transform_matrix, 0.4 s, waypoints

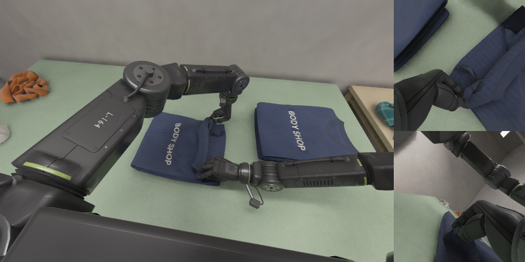R 305 16 848, -1 71 -70, 7 70 71, 0, tips 11 35 103, 19 45 106, 2 44 107, -11 38 102, -23 40 92. L 547 10 847, 0 71 -70, 6 70 71, 1, tips 14 -30 105, 18 -43 106, 7 -44 105, -11 -39 103, -23 -40 92. Base. Head 9 54. Camera 126 10 1349, 57 9 -81, 15 -99 0
right matrix: -0.998 0.067 -0.007 0.305 0.042 0.703 0.710 0.016 0.052 0.708 -0.704 0.848; gripper: 0.000; thumb: 0.011 0.035 0.103; index: 0.019 0.045 0.106; middle: 0.002 0.044 0.107; ring: -0.011 0.038 0.102; little: -0.023 0.040 0.092
left matrix: -0.998 0.064 0.001 0.547 0.045 0.701 0.712 0.010 0.045 0.711 -0.702 0.847; gripper: 0.001; thumb: 0.014 -0.030 0.105; index: 0.018 -0.043 0.106; middle: 0.007 -0.044 0.105; ring: -0.011 -0.039 0.103; little: -0.023 -0.040 0.092
base: 0.000 0.000 0.000
head: 0.150 0.948

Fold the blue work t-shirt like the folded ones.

right matrix: -0.998 0.065 -0.006 0.303 0.043 0.716 0.697 0.003 0.050 0.695 -0.717 0.844; thumb: 0.018 0.069 0.082; index: 0.015 0.019 0.092; middle: 0.005 0.028 0.098; ring: -0.010 0.039 0.102
left matrix: -0.998 0.068 -0.004 0.546 0.046 0.714 0.698 -0.004 0.051 0.697 -0.716 0.844; gripper: 0.000; thumb: 0.018 -0.071 0.080; index: 0.015 -0.019 0.092; middle: 0.004 -0.034 0.100; ring: -0.011 -0.038 0.103
